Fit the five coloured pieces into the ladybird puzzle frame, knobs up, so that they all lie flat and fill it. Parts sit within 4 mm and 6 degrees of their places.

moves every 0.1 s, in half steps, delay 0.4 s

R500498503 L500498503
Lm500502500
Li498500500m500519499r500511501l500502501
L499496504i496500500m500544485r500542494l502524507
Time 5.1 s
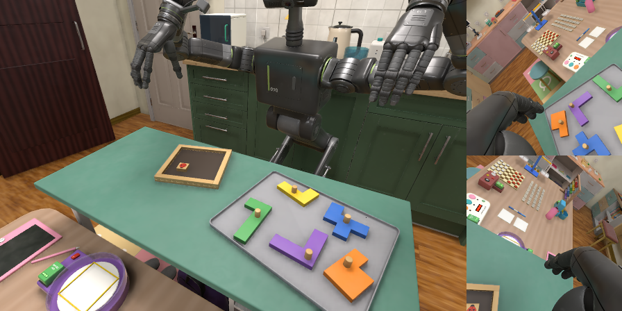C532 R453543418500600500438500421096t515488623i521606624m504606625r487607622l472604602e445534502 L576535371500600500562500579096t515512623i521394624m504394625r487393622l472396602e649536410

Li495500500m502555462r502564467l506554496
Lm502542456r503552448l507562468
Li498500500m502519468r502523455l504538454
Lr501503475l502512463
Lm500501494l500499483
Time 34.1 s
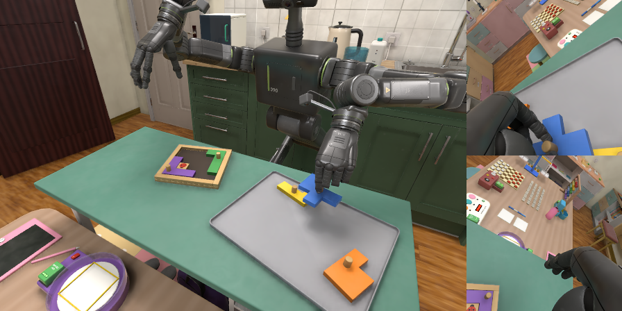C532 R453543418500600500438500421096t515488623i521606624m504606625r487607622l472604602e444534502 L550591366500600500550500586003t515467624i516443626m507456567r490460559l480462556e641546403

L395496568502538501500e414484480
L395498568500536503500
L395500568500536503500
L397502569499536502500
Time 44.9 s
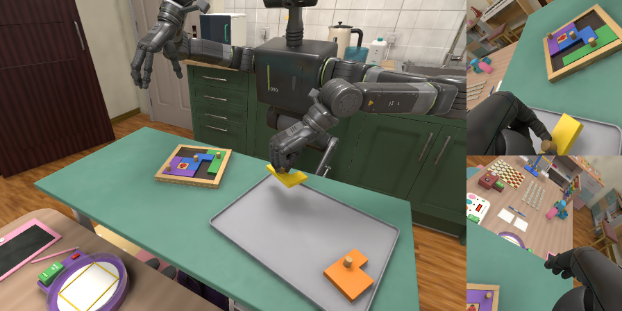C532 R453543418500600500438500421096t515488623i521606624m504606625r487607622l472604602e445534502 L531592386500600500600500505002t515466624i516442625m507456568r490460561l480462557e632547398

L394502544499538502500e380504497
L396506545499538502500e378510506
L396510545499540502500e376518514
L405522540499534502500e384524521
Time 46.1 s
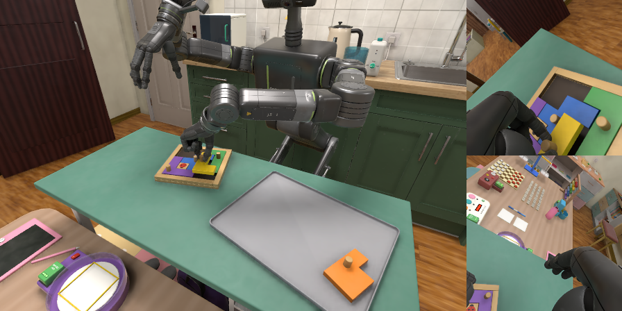C532 R452543418500600500438500421096t515488623i521606624m504606625r487607622l472604602e445534502 L477599407499600501581501441002t515466624i516442625m507456568r490460561l480462557e572553397

hold
L503498500497500500500
L504500501
L504502501
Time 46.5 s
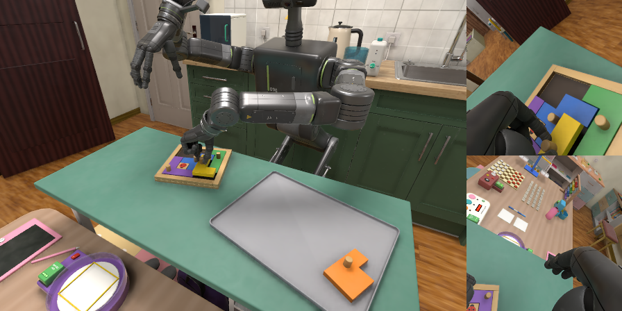C532 R453543418500600500438500421096t515488623i521606624m504606625r487607622l472604602e445534502 L477600407499600500581501441002t515466624i516442625m507456568r490460561l480462557e572553396

L502504501499500502500
L502508501
L502510501
L502514501
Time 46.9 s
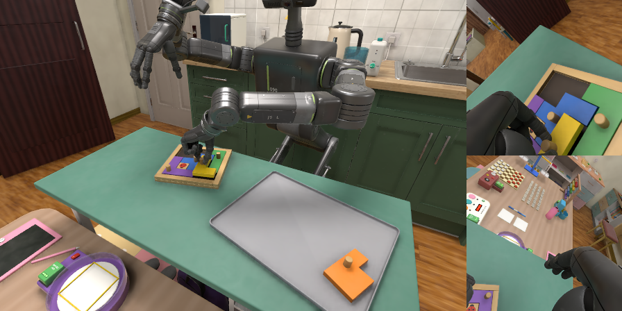C532 R452543418500600500438500421096t515488623i521606624m504606625r487607622l472604602e445534502 L477601407499600499581501441002t515466624i516442625m507456568r490460561l480462557e572553396

L502512501
L502510501
L502504501
hold
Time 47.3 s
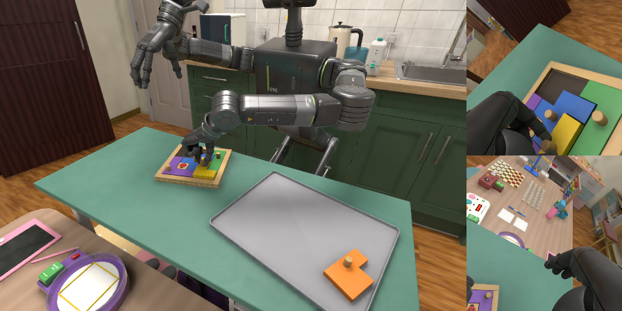C532 R452543418500600500438500421096t515488623i521606624m504606625r487607622l472604602e445534502 L477603407498600499581501441002t515466624i516442625m507456568r490460561l480462557e573554396

hold
hold
hold
L504500501
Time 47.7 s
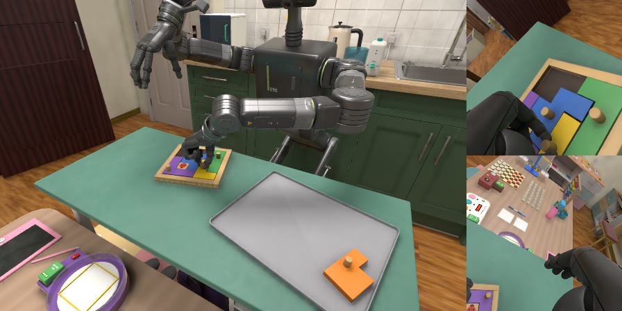C532 R452543418500600500438500421096t515488623i521606624m504606625r487607622l472604602e445534502 L477605407498600499581501441002t515466624i516442625m507456568r490460561l480462557e573556396

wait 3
Lt501494498i501506498l500501501
L503502502t501500500i500501500l500500501
Lt500501500i500499500l500499500
L502496501t500502500i500498500l500499500
L503480500t500502500i500498500
L507462495500498500500t500503500i499497500
L526446477500492500500t500508500i499492500m500500502r500500502l500500501
L549446454500486500500t500507500i499491499e550470486
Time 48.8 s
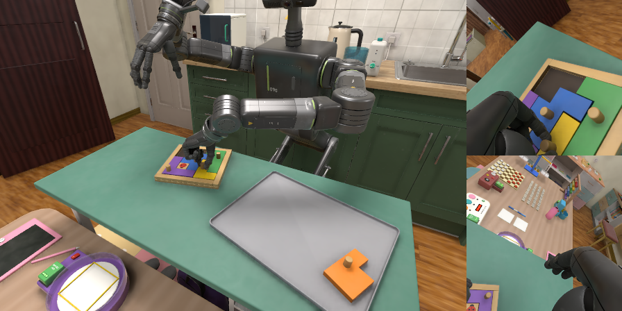C532 R452543418500600500438500421096t515488623i521606624m504606625r487607622l472604602e445534502 L477605407498600499581501441004t515467624i516441626m507456568r490460561l479462557e573556396

L571458433500476500500i500494500m500500502r500500504l500500501e573474482
L581472424500468500500m500500502r500500502l500499501e585480483
L585482419501464498500m500500502r500500502e587490487
L585486419501464498500m500500502r500500502l500499501e587492493
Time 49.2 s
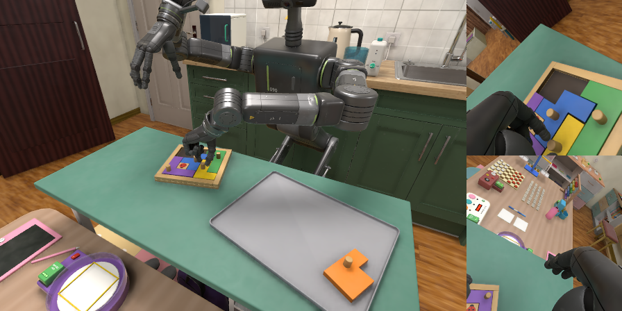C532 R452543418500600500438500421096t515488623i521606624m504606625r487607622l472604602e445534502 L480598404498600499583501444012t515472624i515435625m507457569r490460562l479462557e578552395

L585490419501464498500m500500502e582496496
L585490419500462500500m500500502e577496500
L583492421500462500500e572498503
L584494416500462500500e565498505
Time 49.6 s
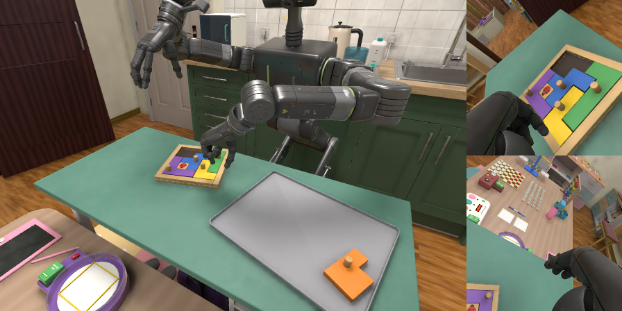C532 R453543418500600500438500421096t515488623i521606624m504606625r487607622l472604602e445533502 L494593391499600499592501460017t514476624i515430626m507457571r490460564l479461558e591549392

L583498418501464498500e559500509
L583498418501464498500
L583500421500464500500
L582502422500464500500
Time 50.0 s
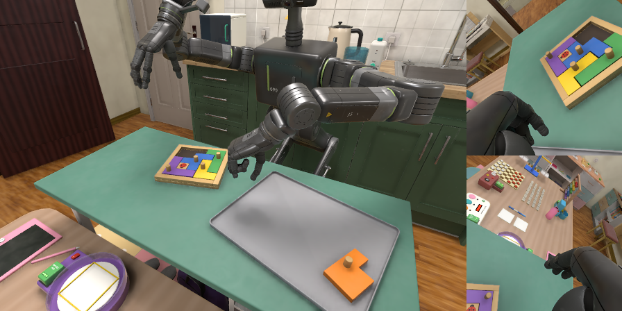C532 R453543418500600500438500421096t515488623i521606624m504606625r487607622l472604602e445534502 L510592374499600499599501485017t514476624i515430626m507457573r490460566l479461559e608548392

L583504421498464499500
L583504421500464497500e533498510
L583508421500462500500e527496508
L580508421500464500500
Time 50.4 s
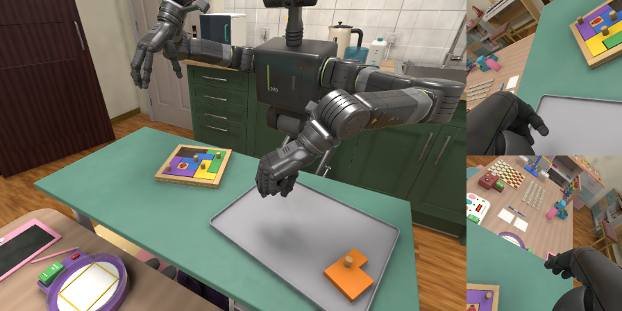C532 R453543418500600500438500421096t515488623i521606624m504606625r487607622l472604602e445533502 L527592357499600500600501510017t514476624i515430626m507457574r490460566l479461559e620548394

L577516426500468500500
L571524433500472500500
L551530451498482499500
L530528472498492499500
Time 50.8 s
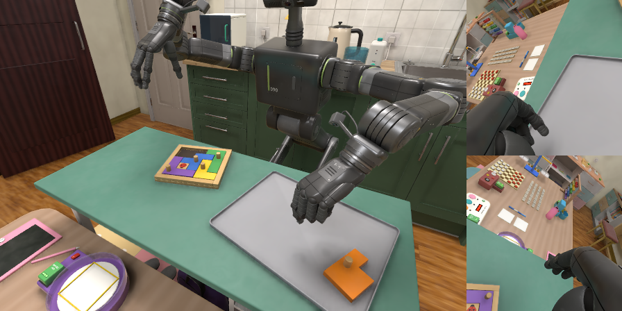C532 R453543418500600500438500421096t515488623i521606624m504606625r487607622l472604602e445534502 L544593341500600500594500535017t514476624i515430626m507457574r490460566l479461559e627549396

L510518490
hold
L500496503
L500496503
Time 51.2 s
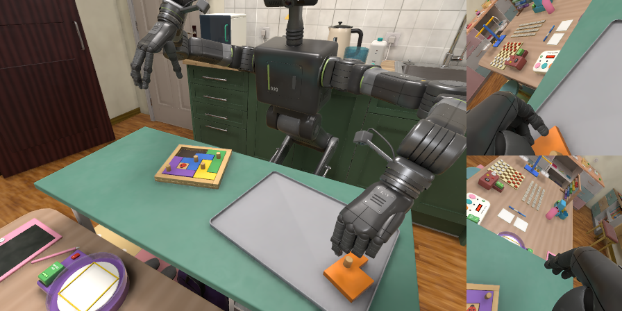C532 R453543418500600500438500421096t515488623i521606624m504606625r487607622l472604602e445533503 L558599327500600500585500552017t514476624i515430626m507457574r490460566l479461559e630552397

hold
L499504504t501496500i500505500
L495514506
L495522506i500506500
L496522505t500497501i500506500
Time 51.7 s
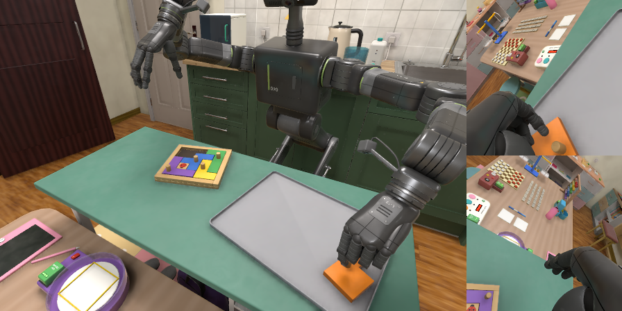C532 R453543418500600500438500421096t515488623i521606624m504606625r487607622l472604602e445533503 L559601326500600500585500553017t514476624i515430626m507457574r490460566l479461559e630552397

L498514503t500497500i501506500
L500506503t500496500i501506500
Lt500495500i501506500
Li501506500
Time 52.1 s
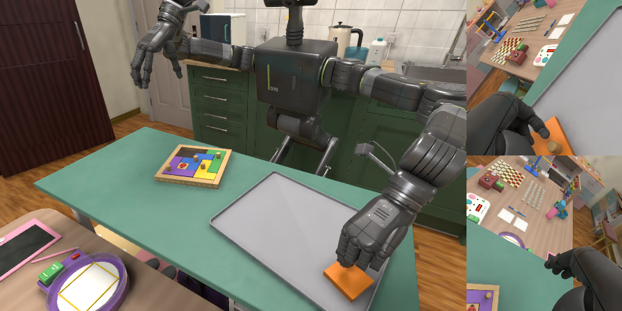C532 R453543418500600500438500421096t515488623i521606624m504606625r487607622l472604602e445533503 L559604326500600500585500552011t515472624i515435626m507457574r490460566l479461559e630553397

Lt500499500i500503499
Lt501494498i501507497m500500499r500500499l500500499
Lt501488496i501511495m500500497r500500497l501500497
Lt501486495i502512495
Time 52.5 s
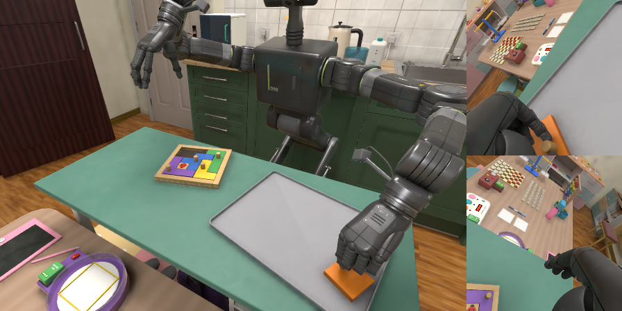C532 R453543418500600500438500421096t515488623i521606624m504606625r487607622l472604602e445533503 L558606326500600500585500552004t515469625i516442626m507457574r490460566l479461559e630554397

Li502513496m500500497r500500497
Lt501487496m500500497r500500497l501500498
Lm500500497l500500498
Li502513495m500500497r500500497l500500498
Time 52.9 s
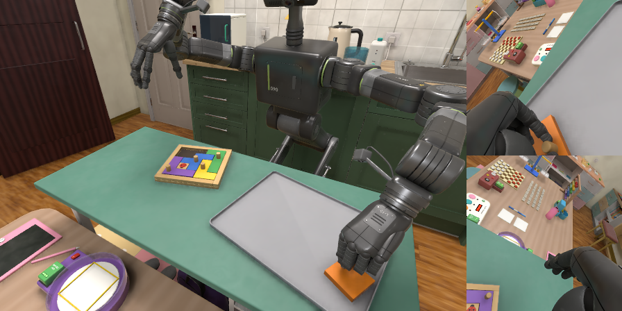C532 R453543418500600500438500421096t515488623i521606624m504606625r487607622l472604602e445533503 L559606326500600500585500553003t515468624i516443625m507457573r490460565l479461558e630554397

Lm500500497r500500497l500500498
L498496503
Lm500500497r500499497l500499498
hold
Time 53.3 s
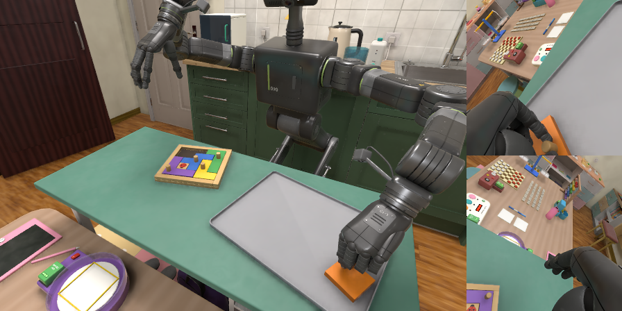C532 R453543418500600500438500421096t515488623i521606624m504606625r487607622l472604602e445533503 L559606326500600500585500553003t515468624i516444626m507456569r491460561l479461555e630554397

hold
Lm500499498r499499499l501500502
hold
hold
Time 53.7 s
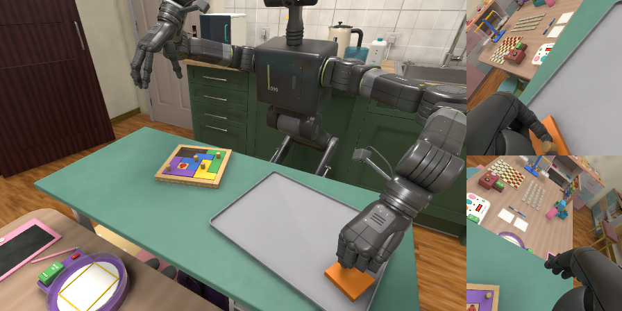C532 R453543418500600500438500421096t515488623i521606624m504606625r487607622l472604602e445533503 L558606326500600500585500553003t515468624i516444625m507456566r491460558l479461553e630554397

Ll501500502
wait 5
L499478504
L498456506
L484434520500502500500e500474500
L468428541500504500500e500470500
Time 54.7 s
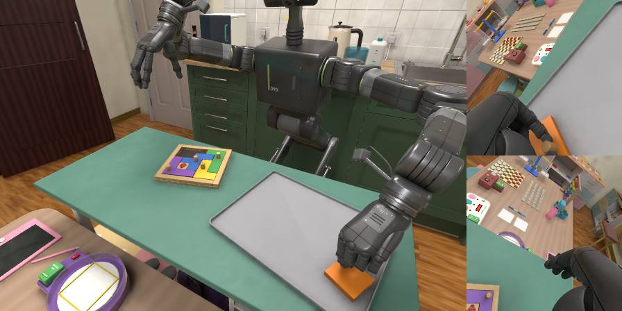C532 R453543418500600500438500421096t515488623i521606624m504606625r487607622l472604602e445533503 L558606326500600500585500553003t515468624i516444625m507455563r490458557l479460555e629554397

L446440565500510500500e500476500
L432456579500516500500e494480501
L426478590498520499500
L422480592499520502500
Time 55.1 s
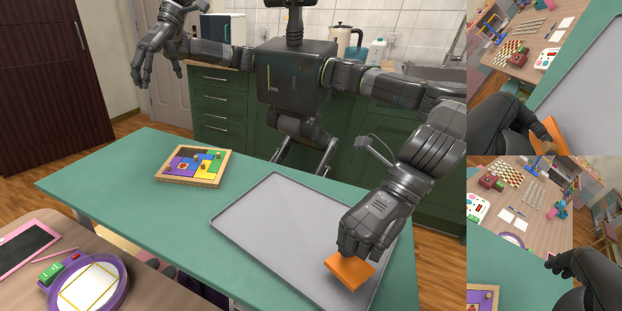C532 R453543418500600500438500421096t515488623i521606624m504606625r487607622l472604602e444533503 L556598328500600500586500552003t515468624i516444626m507455563r490458557l479460555e630552397

L425492591500518500500
L422490589500518500500
L422490589500520500500e469488491
L424490590500520500500
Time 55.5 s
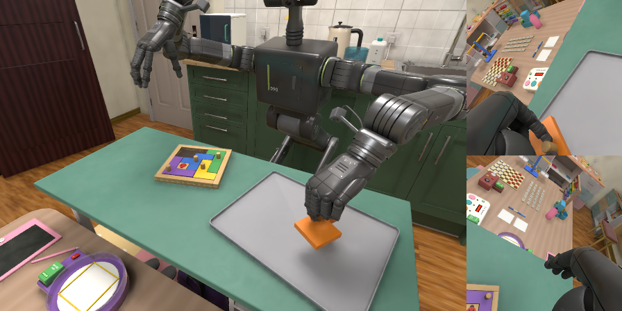C532 R453543418500600500438500421096t515488623i521606624m504606625r487607622l472604602e445533503 L543590343500600499591501542003t515468624i516444626m507455563r490458557l479460555e630547397

L425492591500520500500
L425490591499520502500
L425494591499520502500e446486491
L424496590499518502500
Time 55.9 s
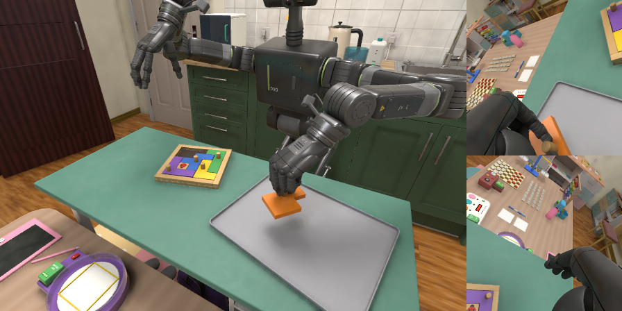C532 R453543418500600500438500421096t515488623i521606624m504606625r487607622l472604602e445533502 L528589361500600499595500530003t515468624i516444626m507455563r490458557l479460555e625546396

L424498590500518500500
L424500590500518500500
L424500590500520500500e426490497
L425502588499520502500
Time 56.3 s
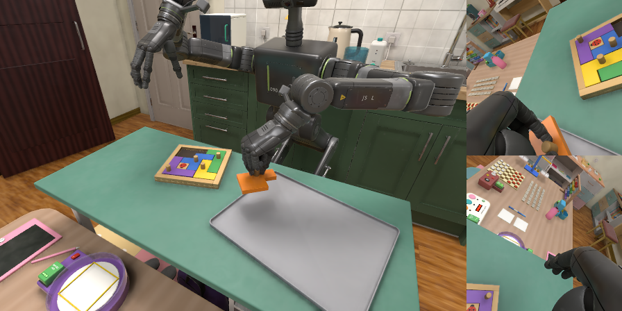C532 R453543418500600500438500421096t515488623i521606624m504606625r487607622l472604602e445534502 L513588378499600499598501517003t515468624i516444626m507455563r490458557l479460555e616544394

L425502588500520503500
L425504591500518503500
L426504590500518500500e413496513
L426506590499518502500e412496517
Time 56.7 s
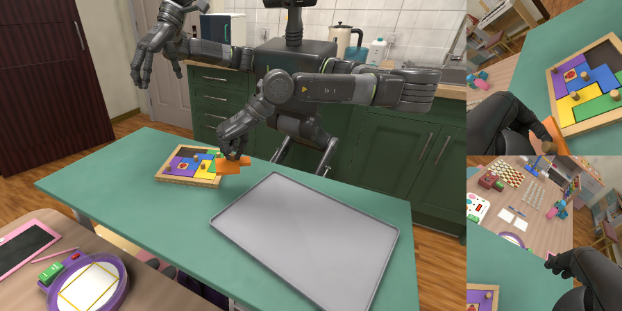C532 R453543418500600500438500421096t515488623i521606624m504606625r487607622l472604602e445534502 L498589395500600499600501505003t515468624i516444626m507455563r490458557l479460555e603542392

L425506588499520502500e411502522
L428512588499518502500e410508526
L431520581500516500500e418510529
L440530572499512502500
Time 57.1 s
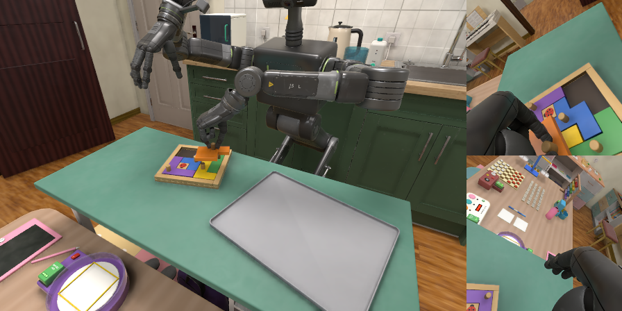C532 R453543418500600500438500421096t515488623i521606624m504606625r487607622l472604602e445534502 L483590413499600499600501491003t515468624i516444626m507455563r490458557l479460555e586541394

L460538550
L482538526
L495524506502500501500
hold
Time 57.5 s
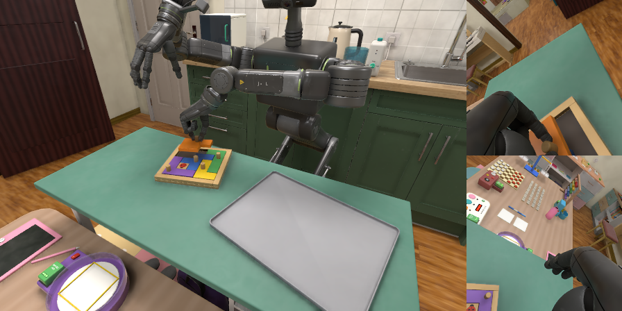C532 R452543418500600500438500421096t515488623i521606624m504606625r487607622l472604602e445534502 L468593429499600498598501480003t515468624i516444626m507455563r490458557l479460555e569541399

hold
hold
hold
hold
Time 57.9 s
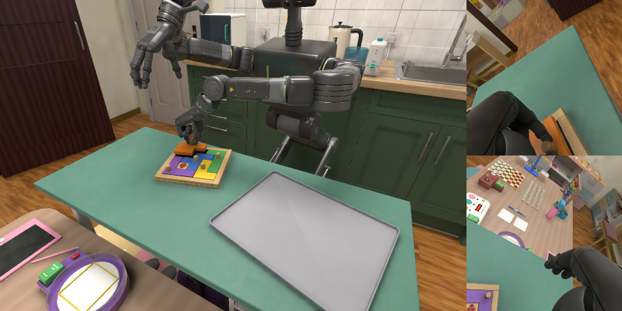C532 R452543418500600500438500421096t515488623i521606624m504606625r487607622l472604602e445534502 L464600434498600499598502478003t515468624i516444626m507455563r490458557l479460555e562545402

hold
L506498499
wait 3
L503500500499500502500
L503502500496500502500
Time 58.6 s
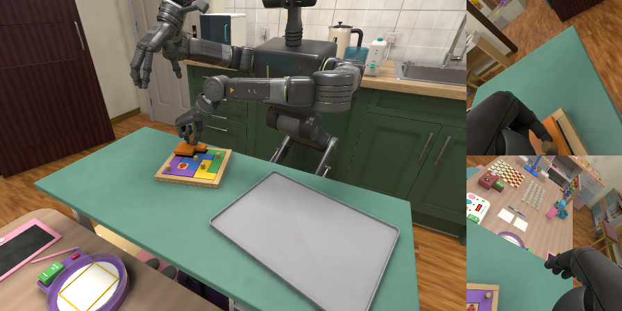C532 R452543418500600500438500421096t515488623i521606624m504606625r487607622l472604602e445534502 L464600434498600499597502478003t515468624i516444626m507455563r490458557l479460555e562545402

L503502500
L503502500
L503506500
L503510500
L502512501
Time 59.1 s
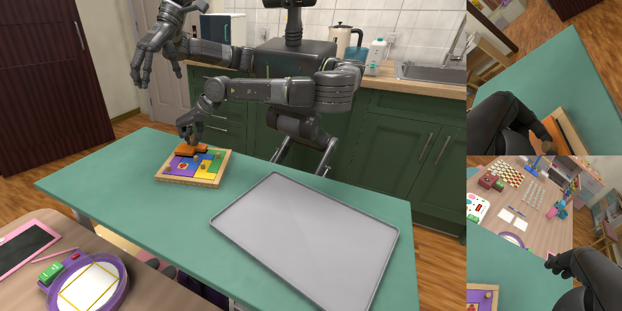C532 R452543418500600500438500421096t515488623i521606624m504606625r487607622l472604602e445534502 L465601434497600498597502478003t515468624i516444626m507455563r490458557l479460555e563546401

L502512501
L503510502
L503508502
hold
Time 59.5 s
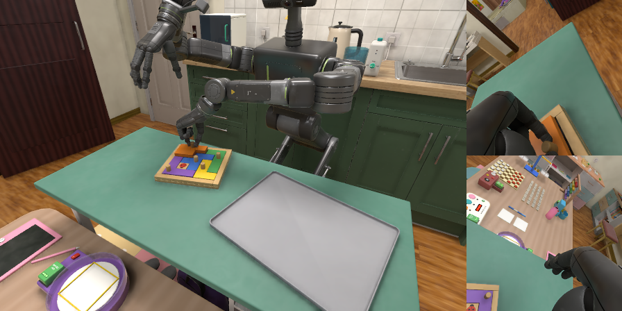C532 R452543418500600500438500421096t515488623i521606624m504606625r487607622l472604602e445534502 L465602434497600497597502478003t515468624i516444626m507455563r490458557l479460555e562546401

hold
hold
L502500501t500493498i501506498l500501501
Lt500499500i500501500l500500501
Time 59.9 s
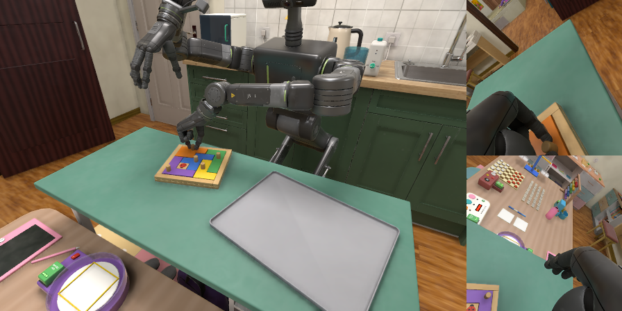C532 R452543418500600500438500421096t515488623i521606624m504606625r487607622l472604602e445534502 L465605434497600497597502478003t515468624i516444626m507455563r490458557l479460555e562548401

Lt500501500i500499500l500499500
L503496500t500502500i500499500l500499500
L503488500t500502500i500498500
L503472500t500503500i499497500l501500500
L502450501501498498500t500508500i499489499m500501504r500500502l501500501e503472502
L504432501t500513500i499485500r500501506l500500502e502462504
L515416504502500497500t500512500i499485500m499501508e512458502
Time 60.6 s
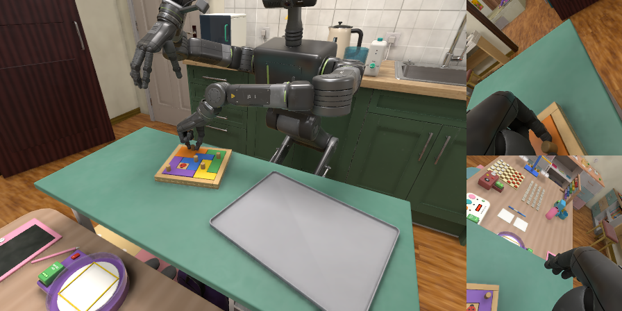C532 R452543418500600500438500421096t515488623i521606624m504606625r487607622l472604602e445534502 L465605434497600497597502478007t515470624i516442626m507455563r490458557l478460555e562548401

L527412508t500507500i500491500r500501503l500500502e520460498
L538418513504500498500t500502500m500500506r500500502e527462495
L543434514r500500502e531468494
L535452510i500499500l500500501e524476496
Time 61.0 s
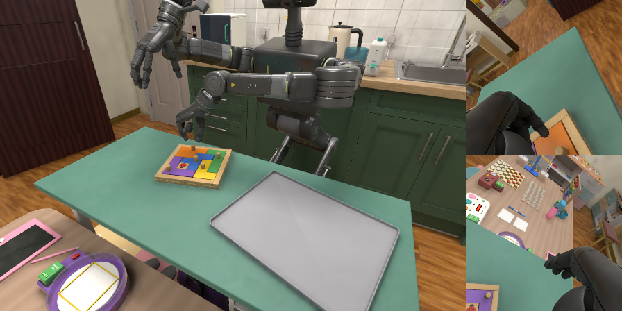C532 R452543418500600500438500421096t515488623i521606624m504606625r487607622l472604602e445534502 L465595434498600497598501479022t515479624i515430626m507456566r490459560l478460556e563543402

L525468507501500498500m500500501r500500502
L513486506r500500502
Ll501501501
hold
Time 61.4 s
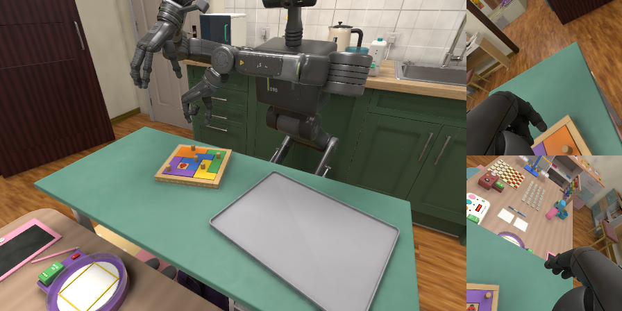C532 R452543418500600500438500421096t515488623i521606624m504606625r487607622l472604602e445533502 L472580436499600500598501479029t515484624i515424625m507457573r490459564l478460558e568535401

hold
hold
hold
hold
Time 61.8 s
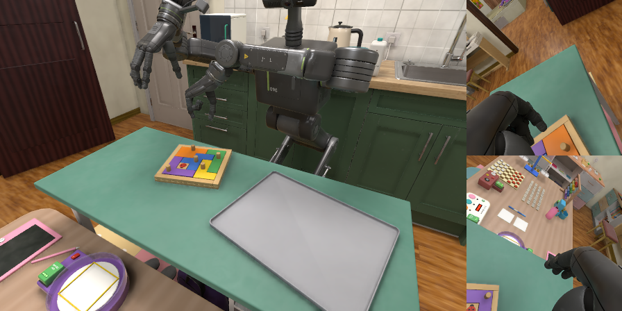C532 R452543418500600500438500421096t515488623i521606624m504606625r487607622l472604602e445534502 L474578437500600500598500479029t515484624i515423625m507457574r490459566l478460559e570533400

hold
hold
hold
hold
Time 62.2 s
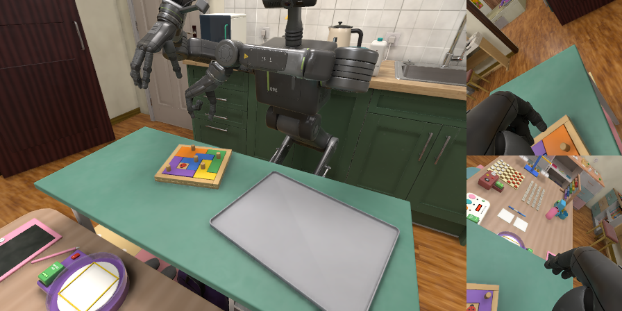C532 R452543418500600500438500421096t515488623i521606624m504606625r487607622l472604602e445534502 L474578437500600500598500479029t515484624i515423625m507457574r490459566l479461559e570533400

hold
hold
hold
hold
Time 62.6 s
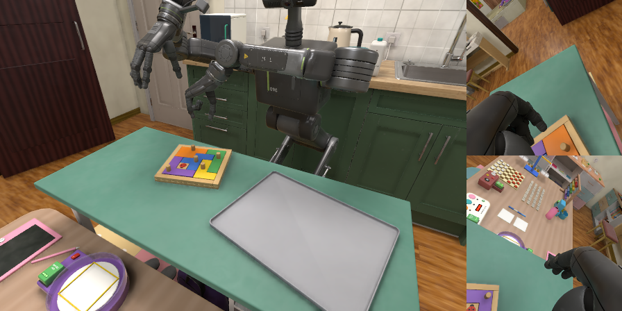C532 R452543418500600500438500421096t515488623i521606624m504606625r487607622l472604602e445534502 L474578437500600500598500479029t515484624i515423625m507457574r490459566l479461559e570533400

done
